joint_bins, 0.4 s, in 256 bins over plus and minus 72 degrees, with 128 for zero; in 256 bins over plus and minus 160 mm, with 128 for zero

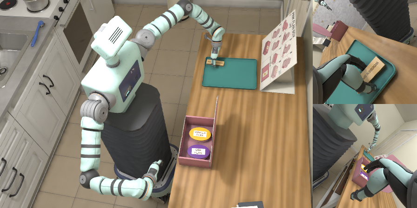R joints 16 57 3 100 153 -121 -28, 361 -322 1052, -2 26 -97, -8 96 26, 69, tips 12 -2 104, 18 80 106, 3 80 105. L joints 64 89 -121 73 -25 56 28, 311 556 881, 6 16 -99, -18 97 15, 49, tips 12 -8 104, 17 -68 105, 4 -71 105. Torso joints 341. Base. Camera 802 -784 2454, -36 47 -81, 88 45 -13

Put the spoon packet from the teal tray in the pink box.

128 128 128 128 128 128 128 218 128 128 128 128 128 128 128 128 128 126 127 129 125 129 133 124 173 128 124 128 128 126 128 128 128 127 128 128 128 128
